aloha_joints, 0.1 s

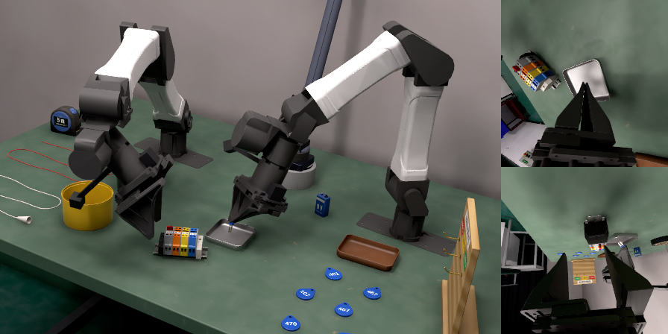R joints 21 45 56 81 47 -99, 454 -54 71, -28 63 -73, -88 -47 -6, 65. L joints 47 1 127 29 96 106, 290 20 40, 34 -20 -92, -79 46 -40, 3. Camera 1333 637 740, -78 -44 -44, -52 85 8
[0.821, 0.023, 2.214, 0.511, 1.683, 1.843, 0.04, 0.375, 0.791, 0.985, 1.409, 0.816, -1.723, 0.87]

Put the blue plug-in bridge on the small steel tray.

[0.812, 0.037, 2.235, 0.474, 1.687, 1.837, 0.00, 0.356, 0.791, 0.872, 1.414, 0.816, -1.767, 0.87]
